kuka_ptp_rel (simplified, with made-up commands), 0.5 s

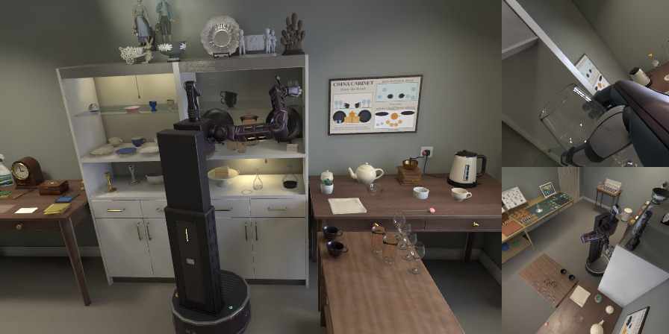R joints -21 92 62 110 52 -63 129, 483 -445 1490, 95 28 -13, 28 -96 -2, 56, tips 13 6 106, 17 78 107, 3 72 106, -10 73 102, -23 74 92. Torso joints 800. Base. Camera -1574 -1020 1790, 86 37 -35, 37 -93 -6

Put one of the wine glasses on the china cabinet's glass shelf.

PTP_REL {A1 -17.53, A2 22.55, A3 -2.19, A4 -20.04, A5 -6.36, A6 13.59, A7 18.23}
GRIP(40.8)
